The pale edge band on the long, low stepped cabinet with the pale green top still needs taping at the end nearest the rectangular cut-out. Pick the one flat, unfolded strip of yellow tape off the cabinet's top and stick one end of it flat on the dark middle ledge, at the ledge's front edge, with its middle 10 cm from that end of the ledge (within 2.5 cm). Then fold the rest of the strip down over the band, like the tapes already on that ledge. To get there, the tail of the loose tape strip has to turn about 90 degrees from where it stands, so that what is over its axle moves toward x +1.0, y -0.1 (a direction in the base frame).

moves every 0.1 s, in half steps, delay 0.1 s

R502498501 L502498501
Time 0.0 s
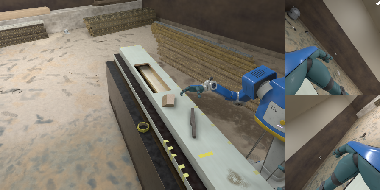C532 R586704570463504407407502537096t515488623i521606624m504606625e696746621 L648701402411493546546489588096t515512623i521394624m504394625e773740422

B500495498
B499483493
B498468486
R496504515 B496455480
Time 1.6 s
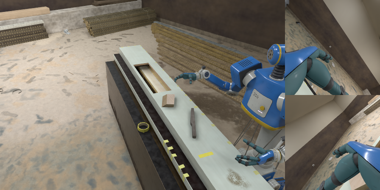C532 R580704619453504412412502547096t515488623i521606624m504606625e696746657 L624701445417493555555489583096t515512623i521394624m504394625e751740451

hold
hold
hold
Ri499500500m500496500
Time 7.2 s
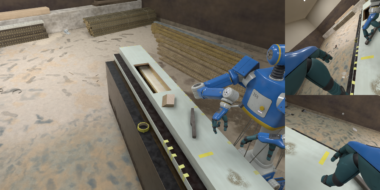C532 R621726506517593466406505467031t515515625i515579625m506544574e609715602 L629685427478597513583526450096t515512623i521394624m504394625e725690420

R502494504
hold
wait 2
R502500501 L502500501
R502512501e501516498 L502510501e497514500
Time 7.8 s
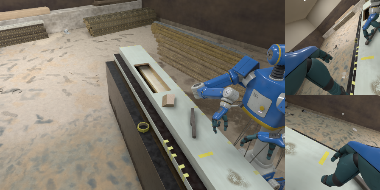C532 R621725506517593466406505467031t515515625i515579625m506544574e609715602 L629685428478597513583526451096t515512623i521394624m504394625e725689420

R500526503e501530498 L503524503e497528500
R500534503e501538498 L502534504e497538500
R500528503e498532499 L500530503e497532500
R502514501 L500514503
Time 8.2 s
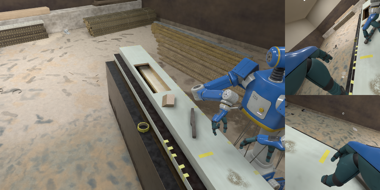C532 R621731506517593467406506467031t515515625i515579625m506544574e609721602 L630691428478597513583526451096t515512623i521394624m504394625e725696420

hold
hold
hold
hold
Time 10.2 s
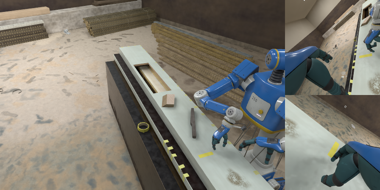C532 R621750496512599491405509469031t515515625i515579625m506544574e611721586 L629692428478597513583526451096t515512623i521394624m504394625e725696420

R502504491
R501502498
R502502501
R500502503
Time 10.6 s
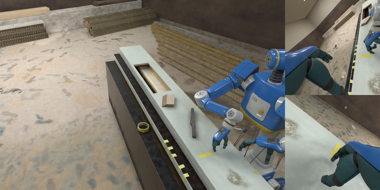C532 R621751494512599490406508468031t515515625i515579625m506544574e612721584 L629692428478597513583526451096t515512623i521394624m504394625e725696420

hold
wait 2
R503498503
R503500503
R502502501
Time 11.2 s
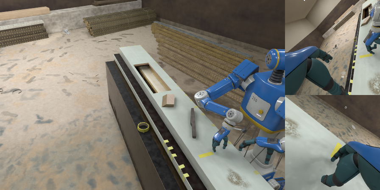C532 R621752494512599490406508468031t515515625i515579625m506544574e612722584 L629692428478597513583526451096t515512623i521394624m504394625e725696420

hold
R500500503
hold
hold
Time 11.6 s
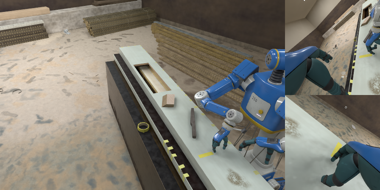C532 R621753494512599490406508468031t515515625i515579625m506544574e612722585 L629692428478597513583526451096t515512623i521394624m504394625e725696420

hold
R502498501
R502500501
hold
R502502501
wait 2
R497502500500500497500
R491500498
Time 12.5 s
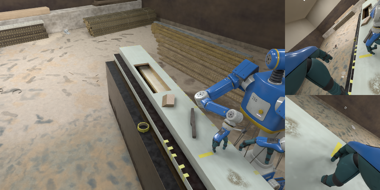C532 R621753494511599490406508468031t515515625i515579625m506544574e612722585 L630692428478597513583526451096t515512623i521394624m504394625e725696420

R484500497
R475500495501500498500
R470502493i500503500
R468502491501500498500
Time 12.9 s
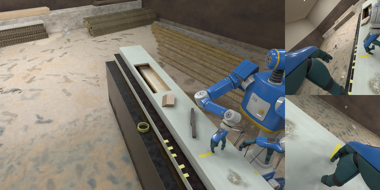C532 R617753492513599490406509468030t515515625i515576625m506544574e612721585 L630692428478597513583526451096t515512623i521394624m504394625e725696420

R470502493
R470502493i499505501
R468502491
R467502493i499506501
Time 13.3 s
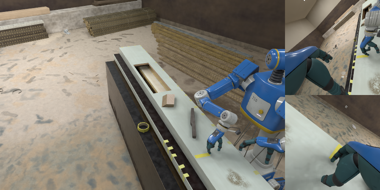C532 R611753490513599490406509468030t515515625i515576625m506544574e611720584 L630692428477597513583526451096t515512623i521394624m504394625e725696420

R471502494
R477502496i500506500
R486502498
R493502499i500506500
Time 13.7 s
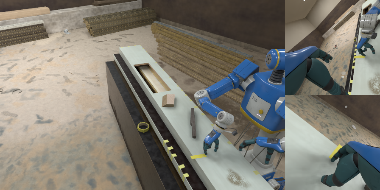C532 R607753489513599490406509468031t515515625i515578625m506544574e611719584 L630692428478597513583526451096t515512623i521394624m504394625e725696420

hold
Ri499505500
hold
hold
hold
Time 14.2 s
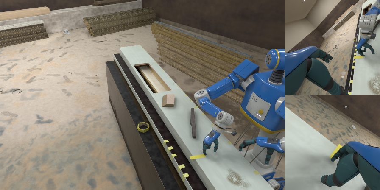C532 R606753489513599490406509468032t515515625i515580625m506544574e611719584 L630692428478597513583526451096t515512623i521394624m504394625e725696420

Ri500503500
R500498503
R500486503500502497500
R489478501499504492500
R467478496494506482500i500498500
R447488492492510475500i500497500
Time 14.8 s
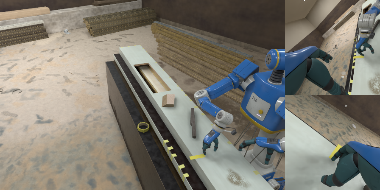C532 R605751489515598490406511469033t515515625i515583625m506544574e611719583 L629692428478597513583526451096t515512623i521394624m504394625e725696420

R437496488492512472500i500497500
R435498487490512471500i500498500
R435496487490512471500
R435496487490512471500
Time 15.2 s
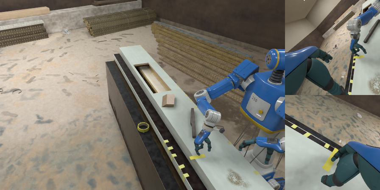C532 R594750486532593483407528475032t515515625i515580625m506544574e611718582 L629692428478597513583526451096t515512623i521394624m504394625e725696420

R435496487490512471500
R437498488490512471500
R444498489492510475500
R455498491494508479500
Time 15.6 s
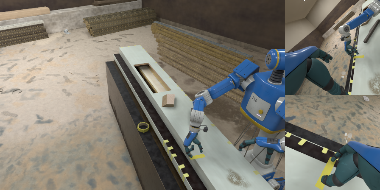C532 R581749482550583474413546480032t515515625i515579625m506544574e611714576 L629692428478597513583526451096t515512623i521394624m504394625e725696420

R471498497496506486500
R484496500497504495500
R493496502498502499500
hold
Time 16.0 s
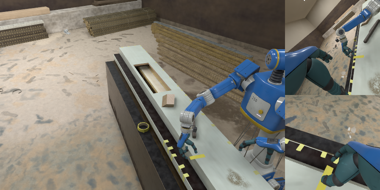C532 R575749480557576470418555482032t515515625i515579625m506544574e612710571 L629692428478597513583526451096t515512623i521394624m504394625e726696420

hold
hold
R505502504
R509508505
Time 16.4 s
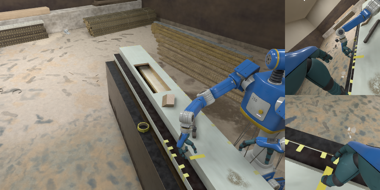C532 R574749480558576470418555482032t515515625i515579625m506544574e612710570 L629692428478597513583526451096t515512623i521394624m504394625e726696420

R516516506
R519520505
R520522507
R518522507499500502500
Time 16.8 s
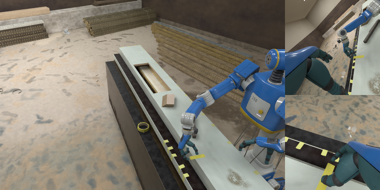C532 R578753481557576469418555482032t515515625i515579625m506544574e613714573 L629692428478597513583526451096t515512623i521394624m504394625e725696420

R515518507
R510508503
R506502502
hold
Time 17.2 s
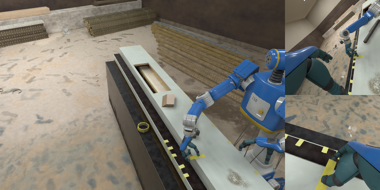C532 R580756482557576469418554482032t515515625i515579625m506544574e613717575 L629692428478597513583526451096t515512623i521394624m504394625e725696420

hold
hold
R500492503500502500500t500505500i500495500
R500488503
R500486503i500495500
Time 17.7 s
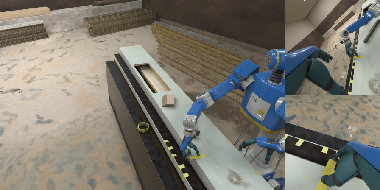C532 R580756482557576469418554483027t515518625i515576625m506544574e613717575 L629692428478597513583526451096t515512623i521394624m504394625e725696420

R503486503t500504500i500495500
R503484503t500504500i500495500m500500501e496490499
R502484501t500504500i500495500e496486499
R500486503t500504500i500495500
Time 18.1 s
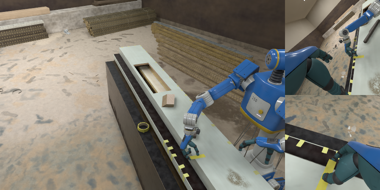C532 R580754482557576469418554483021t515522625i515571625m506543574e613716575 L629692428478597513583526451096t515512623i521394624m504394625e725696420

R500486503t500505500i500495500
R502486504t500505500i500495500
R502486501t499505500i500495500
R502486501t499505500i500494500
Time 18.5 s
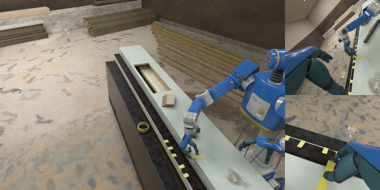C532 R580752482557576469418554483013t516527625i515566626m506543574e612715575 L629692428478597513583526451096t515512623i521394624m504394625e726696420

R502484501t500505500i501494500
R500486503t500505500i500494500
R500486503t500505500i500494500
R502486504t500505500i501494500
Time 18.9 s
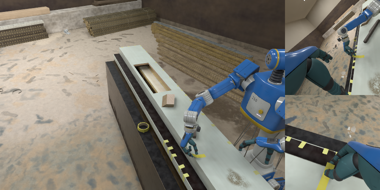C532 R580749482557576469418554483003t515533625i516559626m506544575e612714575 L629692428478597513583526451096t515512623i521394624m504394625e726696420

R503486503t500505500i501494500
R502486501t500506500i501494500
R502486501t500506499
R500486503t500502499i500497499
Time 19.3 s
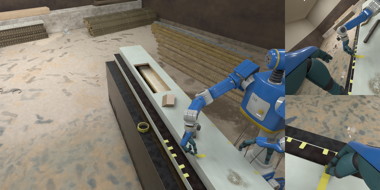C532 R580747482557576469418554483000t515539625i517552626m506544575e611713575 L629692428478597513583526451096t515512623i521394624m504394625e726696420

R502484504t501505498i501493498m500500499
R503480503498498506500t501509497i502489496m500500497
R503474503495496512500t501511496i502488495
R503464503495494519500i502489496m500500497
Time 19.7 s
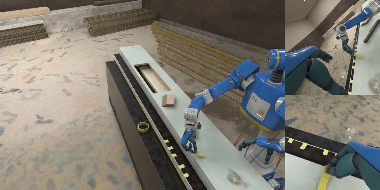C532 R580744482555577469417552482000t515539624i517551625m506544573e611712575 L629692428478597513583526451096t515512623i521394624m504394625e726696420

R503456503495492525500m500500497
R506450502492490528500m500500497
R506450502491490529500m500500497
R505454504494492526500m500500497
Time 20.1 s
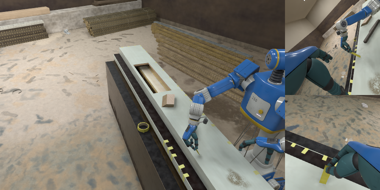C532 R580736482543584468410536475000t515540624i517551626m506544569e609711579 L629692428478597513583526451096t515512623i521394624m504394625e726696420

R503460503495492522500m500500497
R503470503496494515500m500500497
R502482501497496510500m500500497
R502490501
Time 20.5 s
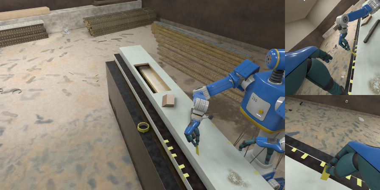C532 R580729482532589466407522469000t515540624i518551626m506544565e608710583 L629692428478597513583526451096t515512623i521394624m504394625e726696420

Rm500501498
hold
hold
hold
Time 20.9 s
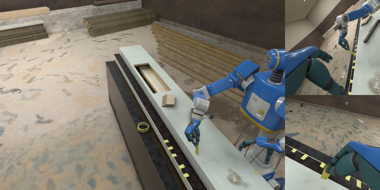C532 R580729482531589466407521469000t515540624i518551626m506545563e608710583 L629692428478597513583526451096t515512623i521394624m504394625e726696420

Lt505497501i500497499m500499500
Lt534476501i501487494m500492499
Rt501510497 Lt557446489i503478488m500478495
Lt553420469i505468477m500465486
Lt516411454i504474479m500468484
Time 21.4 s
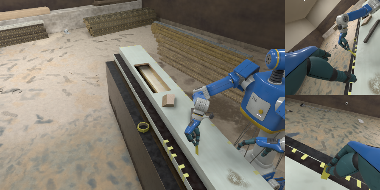C532 R580729482532589466407521469000t515539624i518551626m506545563e608710583 L629692428478597513583526451085t562479621i523379617m504379623e726696420

Lt485432461m500480486
Li501495495m500490491
Lt486489495i501500500m500497496
Rt502511496 Lt495502505i502506506m500518511
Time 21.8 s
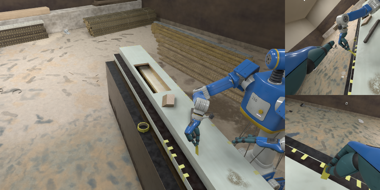C532 R580729482532589466407521469000t515539624i518551626m506545563e608710583 L629692428478597513583526451029t561399576i526358600m504351606e726696420

Lt493510512i503513512m501575517
Lt486517516i502526518m501604480
Lt478517513i502518512m501583446
Lt481513507i500517509m501537443
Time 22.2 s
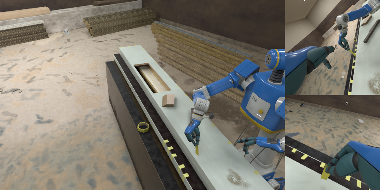C532 R580729482532589466407521469000t516540624i518551626m506545563e608710583 L629692428478597513583526451000t548411591i529378615m505444609e726696420

Li500509504
Lt496503500m500500491
Lt500503501
R498498509 L498500509500502500500t500502500
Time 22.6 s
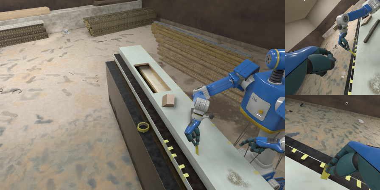C532 R580729482532589466407521469000t516540624i518551626m506545563e608710583 L629692428478597513583526451000t533420594i529390621m505460565e726696420

R493498520500502500500 L490504521
R481498541500506503500 L477512540498502499500
R469500565500508503500 L463522563498504499500
R461502584502510501500e490508565 L452530579498506499500
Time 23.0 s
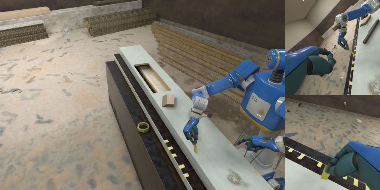C532 R577729487530589466406520471000t516540624i518551626m506545563e607711586 L626694433478597513582525449000t533422594i529390621m505460564e724697420

R456502593502510501500e491504570 L447534588498506499500
R454502595503510503500 L445534590497506497500
R454502595502510504500 L445534590498506499500
R456502593502510504500 L445534590498506499500
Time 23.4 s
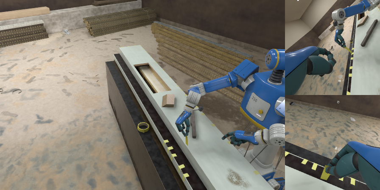C532 R568730505526590465404519478000t516540624i518551626m506545563e605712600 L615702450481597512581523445000t533422594i529390621m505460564e715700420

R456504593503512503500 L445536590498504499500
R456506593502510501500 L444536589498504499500
R458510593502508501500 L444536589498506499500
R463516594502506501500 L445534590498506499500
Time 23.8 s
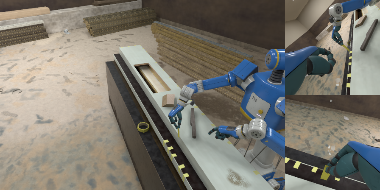C532 R557732526521591464403517486000t516540624i518551626m506545563e607714617 L602711470483598512579521442000t533422594i529390621m505460564e697705424

R464524595502504501500 L445534590498506499500
R468530594e520506566 L447534588498506499500
R471532593t502510497 L447536588498506499500
R471532593 L447536588498506499500
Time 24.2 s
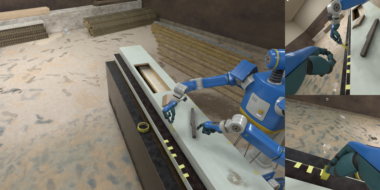C532 R551737542520591464402517488000t516540624i518551626m506545563e610716627 L592717485485598512577519438000t533422594i529390621m505460564e685708429

R471534593 L447536588498506499500
R475534586 L445534587498506499500
R477530577 L445534587498506499500
R481522560 L445536587498506499500
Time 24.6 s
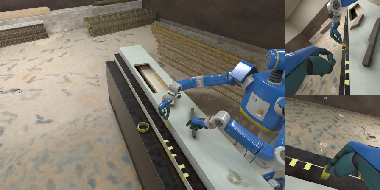C532 R545745560520591464402517488000t516539624i518551626m506545563e615717639 L580725503488599511574517435000t533422594i529390621m505460564e671711440

R488512542 L445536587498506499500
R495506522 L449534583498504499500
R498500509 L457528573497504500500
L467522555497504500500
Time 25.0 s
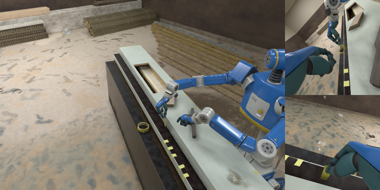C532 R542748568520591464402517488000t516539624i518551626m506545563e618718643 L568734522490599510572514432000t533422594i529390621m505460564e655712456

L478514539
L489506519
L498500506
hold
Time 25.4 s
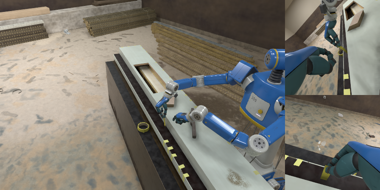C532 R542748568520591464402517488000t516539624i518551626m506545563e618718643 L565736528490599509571513431000t533422594i529390621m505460564e652712462

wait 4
R503496497 L503496497
R504496495 L504496495
hold
L503498497
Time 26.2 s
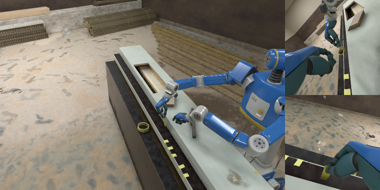C532 R542748568520591464402517488000t516539624i518551626m506545563e618718643 L565736527490599509571514431000t533422594i529390621m505460564e652712461

hold
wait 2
B500498500
B500495500
B500491500
